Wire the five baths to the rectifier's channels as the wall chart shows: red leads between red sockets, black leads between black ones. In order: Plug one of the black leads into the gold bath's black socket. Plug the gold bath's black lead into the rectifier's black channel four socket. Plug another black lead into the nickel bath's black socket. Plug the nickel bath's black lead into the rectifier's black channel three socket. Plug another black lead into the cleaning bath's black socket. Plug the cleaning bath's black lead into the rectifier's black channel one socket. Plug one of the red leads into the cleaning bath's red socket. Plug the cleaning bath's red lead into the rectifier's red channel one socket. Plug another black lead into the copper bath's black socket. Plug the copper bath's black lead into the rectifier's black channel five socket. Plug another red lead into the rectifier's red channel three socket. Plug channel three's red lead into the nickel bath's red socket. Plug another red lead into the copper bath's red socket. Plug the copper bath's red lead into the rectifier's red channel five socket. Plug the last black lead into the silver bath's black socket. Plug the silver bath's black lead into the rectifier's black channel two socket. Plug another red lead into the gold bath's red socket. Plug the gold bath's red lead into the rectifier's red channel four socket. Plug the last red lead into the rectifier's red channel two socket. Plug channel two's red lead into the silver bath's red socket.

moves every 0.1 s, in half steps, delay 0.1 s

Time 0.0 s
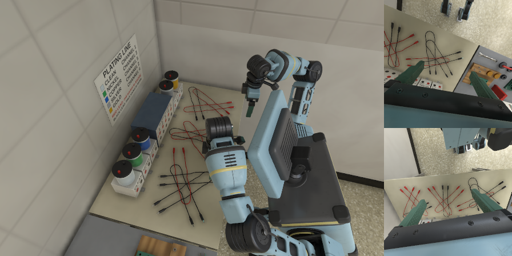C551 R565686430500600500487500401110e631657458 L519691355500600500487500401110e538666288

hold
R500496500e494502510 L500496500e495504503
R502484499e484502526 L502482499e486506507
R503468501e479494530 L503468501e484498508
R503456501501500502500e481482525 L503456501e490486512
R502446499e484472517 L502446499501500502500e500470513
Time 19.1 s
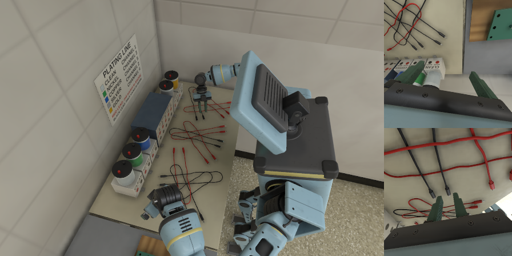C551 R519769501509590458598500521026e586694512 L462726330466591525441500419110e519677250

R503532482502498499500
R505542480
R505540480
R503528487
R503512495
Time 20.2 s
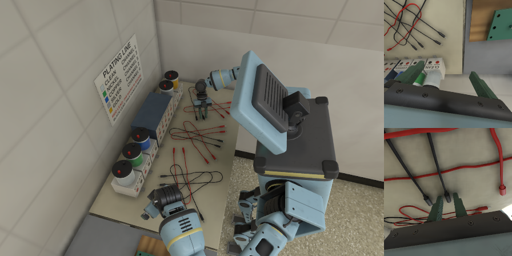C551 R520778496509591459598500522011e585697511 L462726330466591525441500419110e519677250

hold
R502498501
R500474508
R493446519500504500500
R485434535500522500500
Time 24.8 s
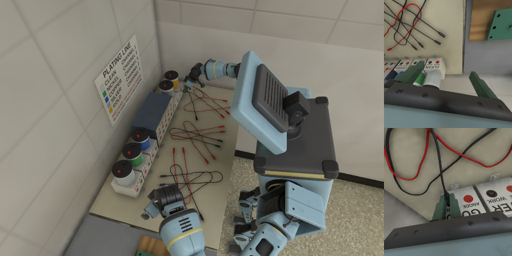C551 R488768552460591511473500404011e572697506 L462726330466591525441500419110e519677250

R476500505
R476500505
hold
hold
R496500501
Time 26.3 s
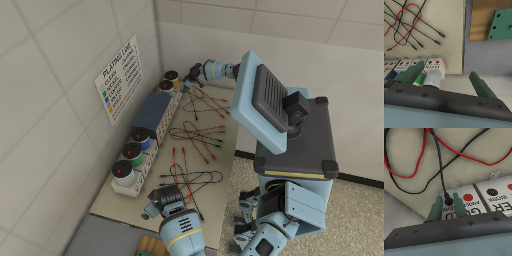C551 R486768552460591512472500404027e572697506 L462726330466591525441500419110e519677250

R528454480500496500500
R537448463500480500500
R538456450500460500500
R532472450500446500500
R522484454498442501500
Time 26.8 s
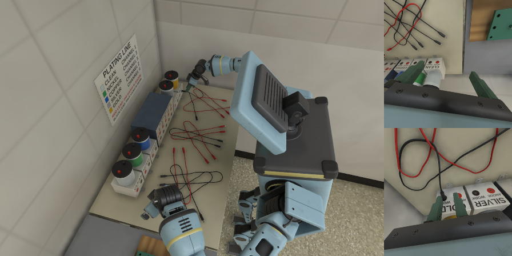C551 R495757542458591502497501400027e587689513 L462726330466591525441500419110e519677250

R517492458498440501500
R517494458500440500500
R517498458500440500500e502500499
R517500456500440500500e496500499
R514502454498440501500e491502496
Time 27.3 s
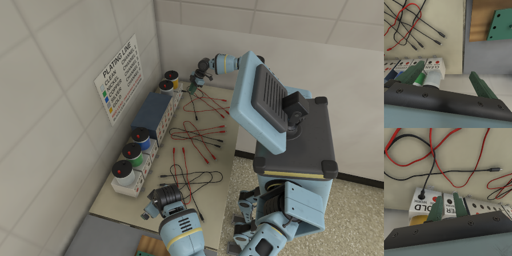C551 R499756532463591481546500411027e589690513 L462726330466591525441500419110e519677250

R516504452498440501500
R514506453500442500500
R514510453500442500500
R512510455500440500500
R513512457500440500500
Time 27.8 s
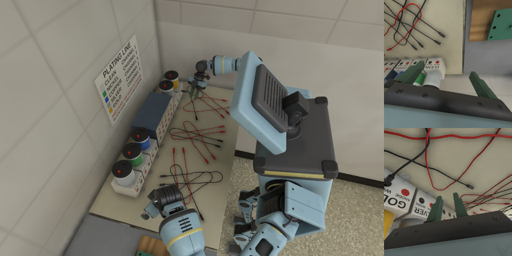C551 R503757519478591464586500448027e585692512 L462726330466591525441500419110e519677250

R510514456500440500500
R511516457500442500500e468502488
R510518456500442500500e468502488
R510522454500444500500e470506488
R511536451500458500500
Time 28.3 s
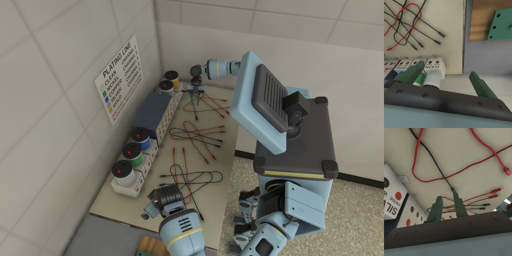C551 R506762507501591458600500501027e577693509 L462726330466591525441500419110e519677250

R509538452500476500500
R509530466500490500500
R503514487
hold
hold
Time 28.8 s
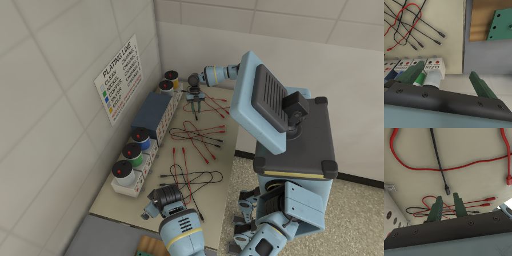C551 R508769499507591459598500518027e577696509 L462726330466591525441500419110e519677250

hold
R502516493500502500500
R503534487
R503544482500502500500
R501540483
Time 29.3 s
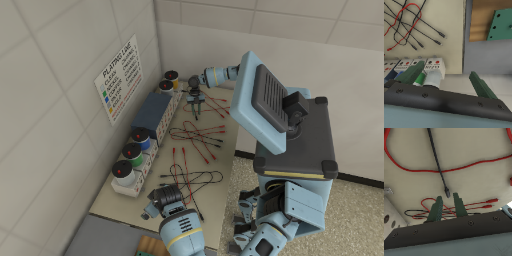C551 R508775496507591458599500517027e576698508 L462726330466591525441500419110e519677250

R503526487
R500512494
R501506498
hold
hold
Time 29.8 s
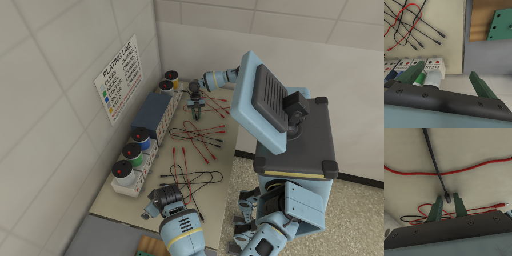C551 R508778495507591459599500516027e576700508 L462726330466591525441500419110e519677250

hold
R501506498500500500473
hold
hold
hold
R499502496
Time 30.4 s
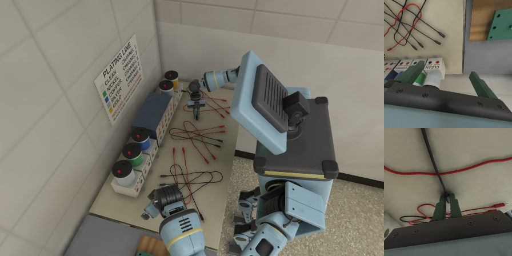C551 R509778495507591459599500516011e576700508 L462726330466591525441500419110e519677250

R495478495e501484502
R490450494498504501500e501472504
R481432491498522501500
R475436486499540498500
R473454487499552498500
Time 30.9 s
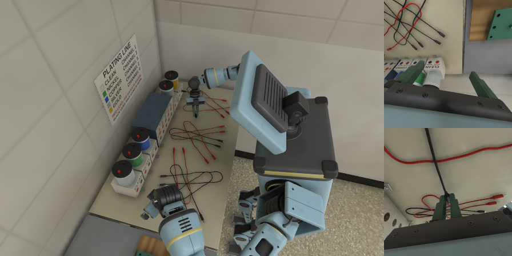C551 R506767493502591458600500505011e578694509 L462726330466591525441500419110e519677250

R476468488500556500500
R478476489500558500500
R476478488500560500500e521482509
R475482486500560500500
R473486487500558500500
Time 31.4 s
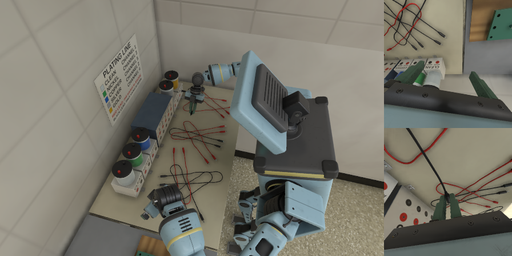C551 R498759489478591464586500449011e585690512 L462726330466591525441500419110e519677250

R474488489500558500500
R473492487500558500500
R473494485500560500500e493484498
R473496485498560501500e486482496
R473500487500558500500
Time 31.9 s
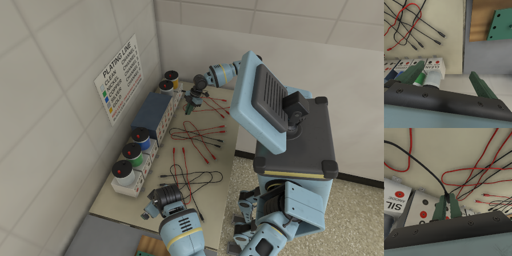C551 R492757486464591479551500414011e585686512 L462726330466591525441500419110e519677250

R474504489499560498500
R473506487499560498500
R474510489500560500500
R474516489500560500500
R471526487500556500500e447500475
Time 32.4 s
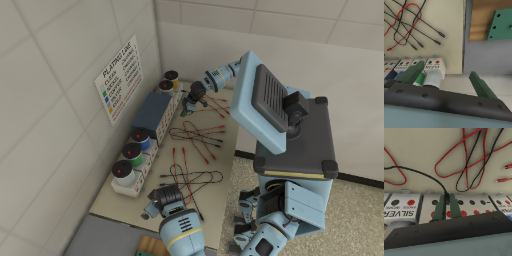C551 R484759482458591503494500400011e575685508 L462726330466591525441500419110e519677250

R470544490500540500500
R473556493500520500500
R484544496498508501500
R494518500
hold
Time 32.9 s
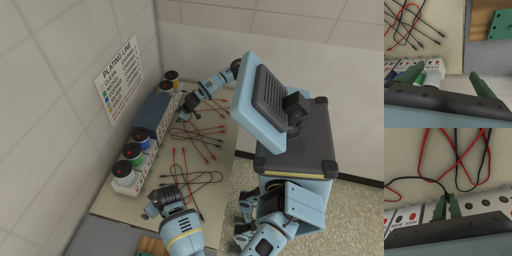C551 R478769481459591511474500403011e566689503 L462726330466591525441500419110e519677250

hold
hold
hold
hold
R486496502500502500500
R472494504
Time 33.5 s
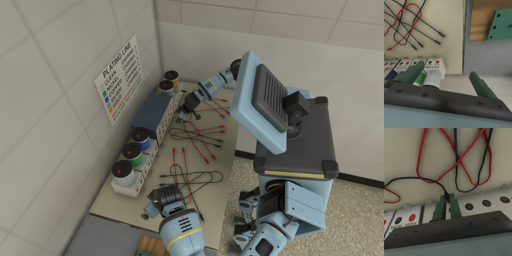C551 R478769481459591511474500403011e565689503 L462726330466591525441500419110e519677250

R468496505
R471500506
R477500506
R485500504
R488498503
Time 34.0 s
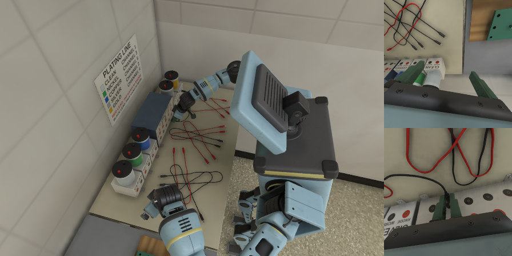C551 R471768482459591511474500404011e561690500 L462726330466591525441500419110e519677250

R488498503
hold
hold
hold
R484500502e490496493
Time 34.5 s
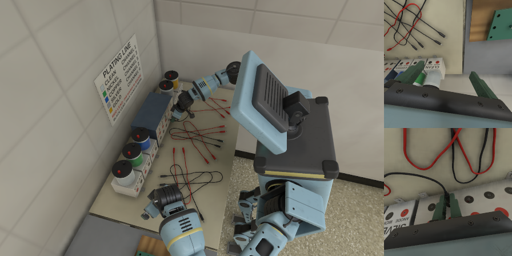C551 R470768483460591511473500404011e560690499 L462726330466591525441500419110e519677250

R474500505e482498488
R475500507
R473500508
hold
R483500505
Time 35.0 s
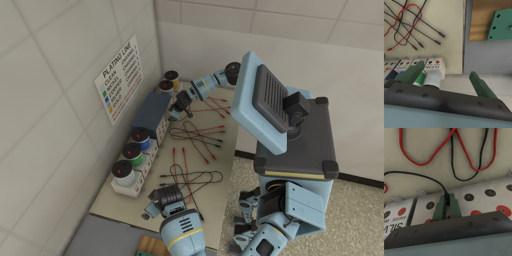C551 R468768483461591511474500404011e558690497 L463725330466591525441500419110e519677250

R492500502
R500500500
R502500499
hold
hold
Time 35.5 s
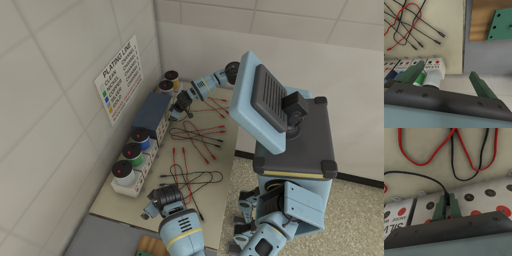C551 R468768483459591511474500404011e559690499 L462726330466591525441500419110e519677250

hold
hold
R501500498500500500515 L500500500500500500460
L500500500500500500460
L500500500500500500460
R501500502 L500500500500500500460
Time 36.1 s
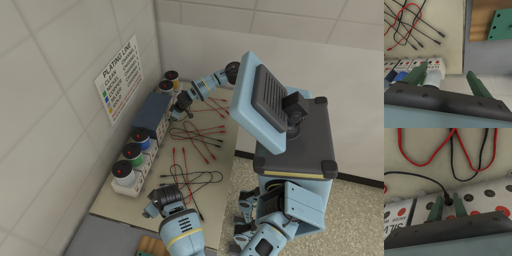C551 R468768483459591511474500404026e559690499 L462726330466591525441500419080e519677250

L500500500500500500460
L500500500500500500467
hold
hold
R508486498 L501508512500496500500
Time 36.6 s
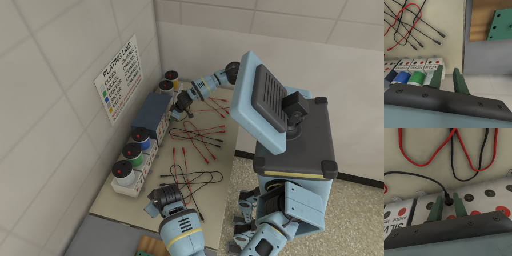C551 R468768483459591511474500404026e559690499 L462726330466591525441500419026e519677250

R521462494 L508524535500492500500
R539436491500498500500e538462525 L512542559500482500500e460492542
R556416486500492500500e555452532 L515554577500468500500e444492566
R568406483500486500500e568454535 L516560587501460502500e434498585
R576408483500480500500e576462535 L517568589500458500500e432510600
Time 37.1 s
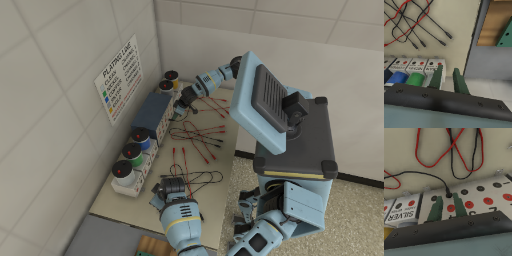C551 R478753481458590510477500403026e571681506 L464735344462591518457500410026e507677264

R578410480500474500500 L515568589500458500500e437518609
R581414479499470498500 L514572587500458500500e444528619
R578420480499470498500 L512572586501458502500e455536621
R568436483501474498500 L509576583502458501500e467544619
R549456488501482498500 L503576572502466501500e479548603
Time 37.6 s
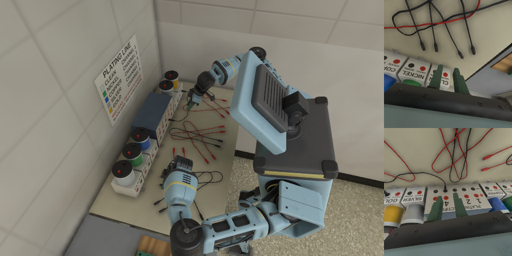C551 R500729475457590499503500400026e591675512 L468757369458591501498500400026e493685296

R523478494499490498500 L494572554500480500500e490546575
R508496498 L492558531500492500500e496536545
R499498498500500500500 L493528512
L496508501
hold
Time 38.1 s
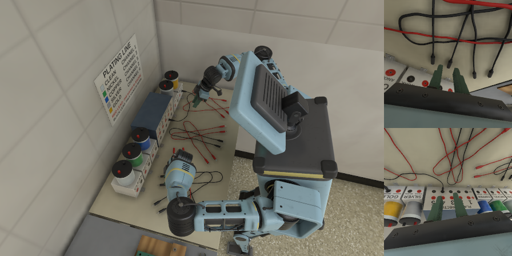C551 R503726474458591497507500400026e594675513 L466769377458591497508500400026e492692308

hold
L500500500
hold
L498504499
L490514494500502500500
L483526492500504500500
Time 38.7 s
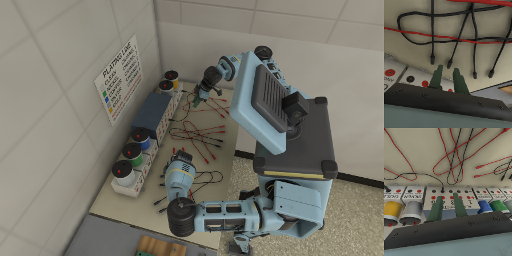C551 R503726474458591497507500400026e594675513 L466770377458591497507500400026e492693307

L481532491
L481534493
L482530497
L487522499
L494514500
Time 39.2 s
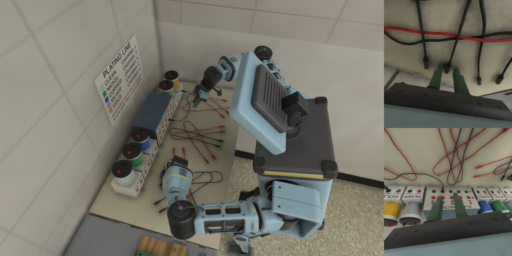C551 R503726474458591497507500400026e594675513 L461778375458591497506500400026e492698307

hold
hold
hold
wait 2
L496508499502500499474
hold
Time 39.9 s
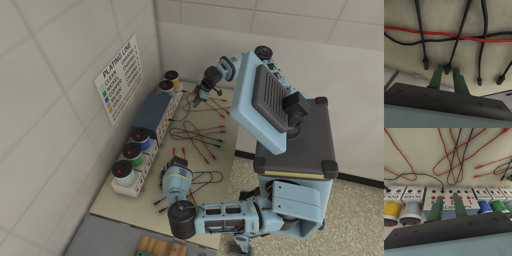C551 R503726474458591497507500400026e594675513 L461778375458591497506500400026e492698307

hold
hold
hold
hold
L499496502
